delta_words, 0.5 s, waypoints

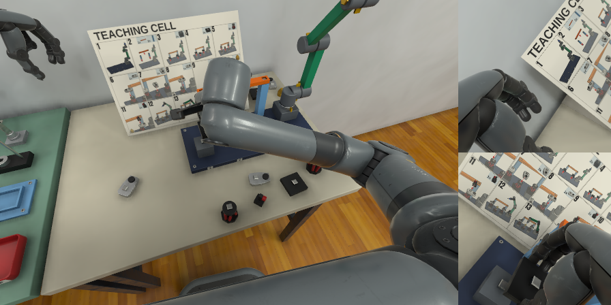R -54 404 378, 0 100 0, -32 0 95, 47, tips 16 14 124, 26 78 125, 6 78 125, -13 42 57. L -414 268 438, -1 100 0, -10 0 -100, 45, tips 17 -16 123, 26 -78 124, 6 -77 125, -13 -40 66. Base. Head -11 54. Camera 522, 0 81 58, 100 0 0

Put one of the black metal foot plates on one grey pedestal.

R left 12 down 14 near 4 cw 1 tipright 1 close 15t504540488i498480495m500479493r500499500 L right 0 tipaway 0 close 1t501499500i500500500m500500499r500500500 B500500500
